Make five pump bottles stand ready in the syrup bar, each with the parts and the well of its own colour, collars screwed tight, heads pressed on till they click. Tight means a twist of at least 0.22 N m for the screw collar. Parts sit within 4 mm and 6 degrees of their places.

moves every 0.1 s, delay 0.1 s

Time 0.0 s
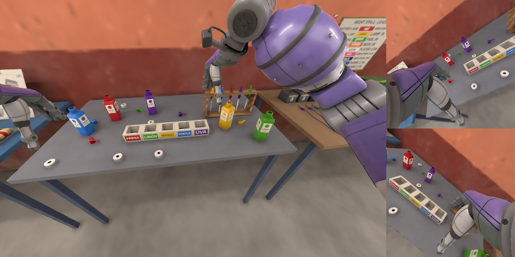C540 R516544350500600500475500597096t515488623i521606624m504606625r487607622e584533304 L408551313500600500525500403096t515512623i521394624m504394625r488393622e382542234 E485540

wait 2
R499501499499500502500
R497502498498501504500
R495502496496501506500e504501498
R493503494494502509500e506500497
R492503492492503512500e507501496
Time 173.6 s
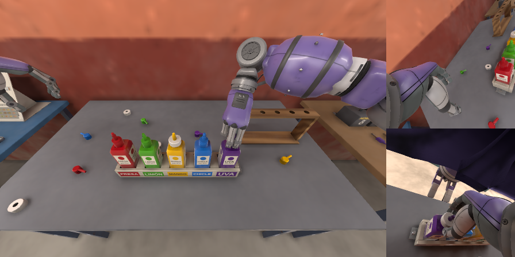C545 R532573315499600500471499404035t515522624i524573625m507571625r490540566e588525291 L392548329500600500449500414065t515493625i521414626m504413626r488414621e376526241 E500545

Rt500504499i499498499
R501500501t501515496i499492498m499493497r500500497
Rt502521494i499487498m499489496
Rt501516496i499490499m500491497r500500497
R500500500500503500500t501517495i499488498m500491497r500500497
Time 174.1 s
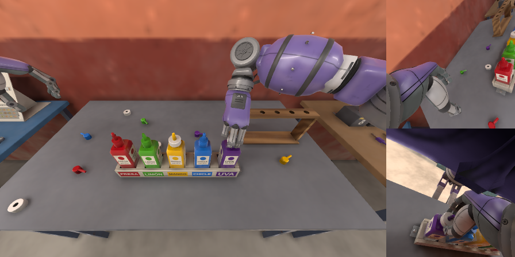C545 R532573315500600500474500403030t515526624i524572625m506569625r490540564e587525291 L392548329500600500449500414065t515493625i521414626m504413626r488414621e376526241 E500545

R500500500500512500500t501517496i499489498
R501500500501524500500t501516496r500500497
R501500500501537500500t502517496r500501497e527499482
R501500500500547500500
R501500500500552500500t504517496i498491498r500501497
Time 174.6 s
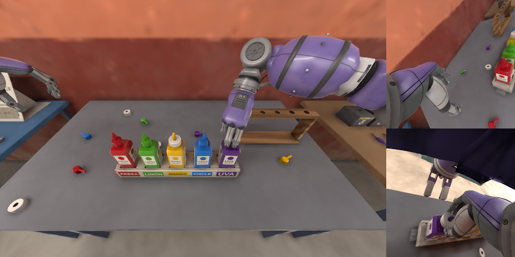C545 R532573315500600501445501416030t513525624i524571625m506569625r490541559e594525287 L392548329500600500449500414065t515493625i521414626m504413626r488414621e376526240 E500545

R501500500500553500500t505515496i498492498m500493498r500501498e536498467
R500500500500552501500t505514497i498493498
R500500499500553501500t504513497m500494498r500501499e529494466
R500500499500552501500r500501499
R500500499501549501500t503514497
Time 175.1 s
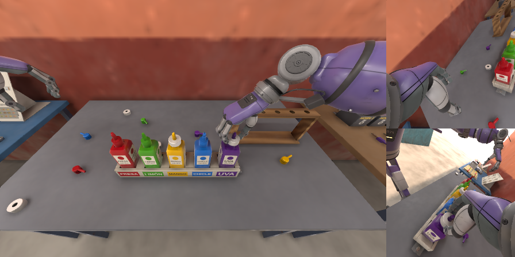C545 R532573315501600500400501495030t514525624i523571625m506569625r490542556e610523271 L392548328500600500449500414065t515493625i521414626m504413626r488414621e376526241 E500545

R500500499501547501500t503515496m500493498e512489481
R499500499500546501500
R499500499500545500500e501498499
R499500500500546500500
R499500500501548500500t504516496i499491499
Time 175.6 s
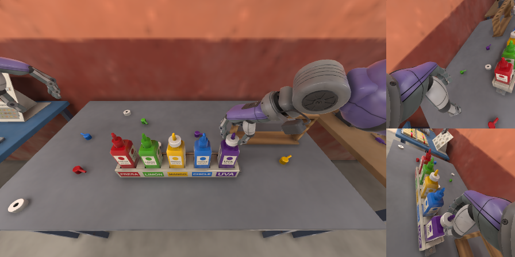C545 R532573314501600499430501571030t514525624i523571625m507568625r490543556e615520263 L392548329500600500449500414065t515493625i521414626m504413626r488414621e376526241 E500545

R499500500501550500500t504517496
R499500501501551500500i499491498
R499500501501553500500e461491542
R499500501501547499500t502509498i500496499m500497499
R499500501500536499500t500501500i500500501m500501500e466492529
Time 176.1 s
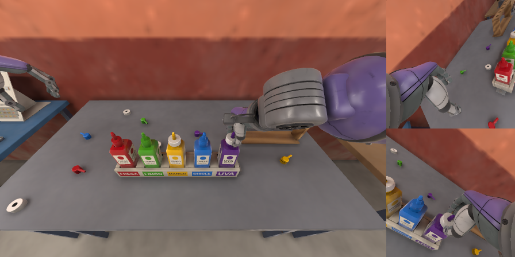C545 R532573314499600500520500598030t515524624i523571625m507568625r490543556e600517281 L392548329500600500449500414065t515493625i521414626m504413626r488414621e376526241 E500545

Rt500499500i500501500
R500500500500496499500t501499500i500502500m500501500
R500501500500475499500t501498500i500503500m500502500
R500501500500459500500t501498500i500503500m500503500e533504470
R500500500500451500500t501497500i500503500m500504500
